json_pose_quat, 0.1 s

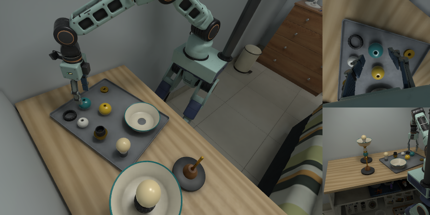R 602 -235 93, 0 -1 -100, -81 -58 0, 75. Camera 859 290 667, -59 -29 -75, -60 78 17
{"arm": {"position": [0.602, -0.235, 0.093], "rotation": [0.002, 0.890, -0.456, 0.003], "gripper": 0.075}}

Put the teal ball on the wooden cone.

{"arm": {"position": [0.602, -0.234, 0.087], "rotation": [0.003, 0.890, -0.456, 0.004]}}
